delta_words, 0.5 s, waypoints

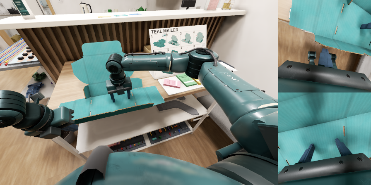R -95 402 374, -2 100 7, 96 0 30, 70. L -249 370 189, 16 95 28, 92 -24 30, 0. Base. Head -18 44. Camera 1238, 0 69 72, 100 0 0

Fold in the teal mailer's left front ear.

R right 1 down 10 near 2 tipaway 0 close 1 L left 20 away 50 tipaway 0 open 1 B500500500 E503498
